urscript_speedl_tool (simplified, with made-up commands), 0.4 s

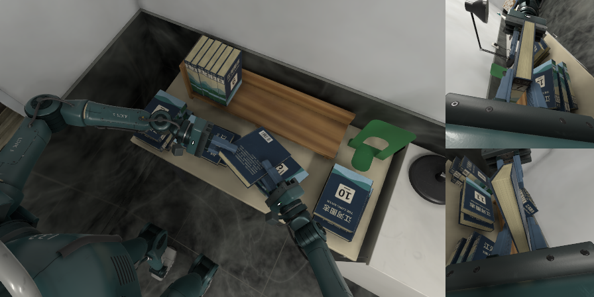R 69 706 226, -49 6 87, 33 -91 24, 27. L -22 686 271, 91 24 -35, -33 91 -25, 23. Base. Camera 1695, -6 92 38, 100 7 0

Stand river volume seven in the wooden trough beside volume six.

right: speedl(in_tool([0.002, 0.000, -0.032, 0.00, 0.00, 0.00]), a=5)
right: rq_move(112)
left: speedl(in_tool([0.001, -0.001, -0.001, 0.00, 0.00, 0.00]), a=5)
left: rq_move(255)
set_base([0.000, 0.000, 0.000])
